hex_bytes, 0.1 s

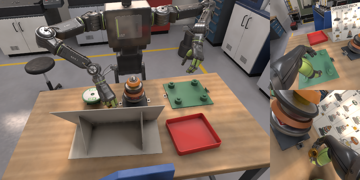R -160 697 678, 0 100 1, 60 1 -80, 32, tips 15 22 124, 24 68 125, 6 70 125, -10 43 56, -22 41 51. L 269 563 832, -46 88 -10, -21 0 98, 62, tips 15 -8 125, 24 -85 125, 6 -85 125, -10 -40 66, -21 -39 60. Base. Camera 723, -3 66 75, 100 4 0

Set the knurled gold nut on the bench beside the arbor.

7F87FC811800800800D2B8008008008008008008008008008008008008008008007FD8057FD8008008005B9800800800800800800800800800800800800800800800800800800
